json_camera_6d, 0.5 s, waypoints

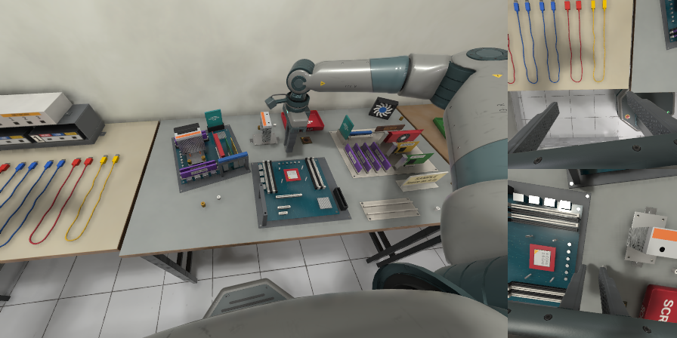R 129 -86 717, 0 63 78, -10 -77 62, 25. L -555 8 320, 0 62 79, 97 -18 14, 128. Base. Head -12 52. Camera 564, 0 -62 -79
{"right": {"position": [0.129, -0.086, 0.717], "rotation": [-0.995, 0.082, -0.065, -0.104, -0.774, 0.624], "gripper": 0.025}, "left": {"position": [-0.555, 0.008, 0.320], "rotation": [-0.226, -0.766, 0.602, 0.974, -0.175, 0.142], "gripper": 0.128}, "base": [0.000, 0.000, 0.000], "head": [-0.201, 0.902]}

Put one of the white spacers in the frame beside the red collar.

{"right": {"position": [0.128, -0.092, 0.750], "rotation": [-0.994, 0.083, -0.064, -0.105, -0.781, 0.616], "gripper": 0.025}, "left": {"position": [-0.555, 0.008, 0.320], "rotation": [-0.226, -0.766, 0.602, 0.974, -0.176, 0.142], "gripper": 0.128}, "base": [0.000, 0.000, 0.000], "head": [-0.201, 0.902]}
